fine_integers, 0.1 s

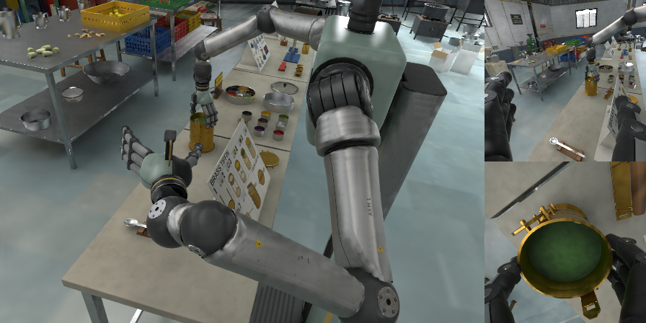R 581 -397 149, -2 0 -100, -89 46 2, 106, tips 0 -62 145, 23 57 147, 0 61 147, -23 57 147. L 404 330 499, 49 -87 -7, -86 -47 -18, 126, tips 0 76 145, 23 -74 147, 0 -74 147, -23 -74 147. Base. Camera 133 847 888, 15 -79 -59, -96 -25 9
58062,-39703,14910,16241,-26749,-159,10573,0,-6248,14539,2303,5664,14734,0,6095,14692,-2303,5685,14722,40394,33018,49899,15884,-11372,16524,12610,0,7574,14486,2303,-7409,14653,0,-7409,14653,-2303,-7409,14653,0,0,0

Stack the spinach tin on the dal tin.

58037,-39666,14950,16265,-26727,-189,10859,0,-6381,14608,2303,5883,14758,0,6316,14710,-2303,5901,14747,40385,33032,49907,15877,-11381,16534,12610,0,7576,14485,2303,-7410,14652,0,-7410,14652,-2303,-7410,14652,0,4,-4
